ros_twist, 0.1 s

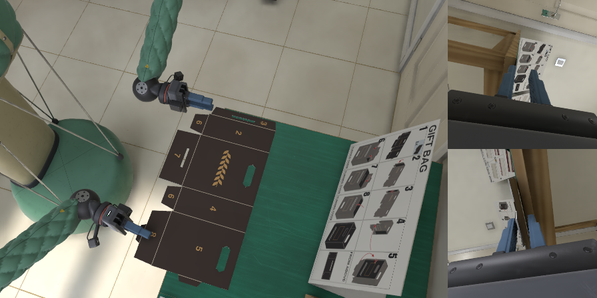R 628 -286 799, 98 -17 1, 0 0 -100, 20. L 676 146 812, 100 -3 0, 0 0 100, 24. Base. Camera 946 -469 1969, -15 38 -91, 96 27 -4

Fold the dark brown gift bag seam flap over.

right_twist: {linear: {x: -0.039, y: 0.011, z: 0.002}, angular: {x: 0.00, y: 0.00, z: -0.32}}
right_gripper: {position: 0.020}
left_twist: {linear: {x: 0.065, y: -0.003, z: -0.028}, angular: {x: 0.00, y: 0.00, z: 0.00}}
left_gripper: {position: 0.024}
cmd_vel: {linear: {x: 0.000, y: 0.000}, angular: {z: 0.00}}
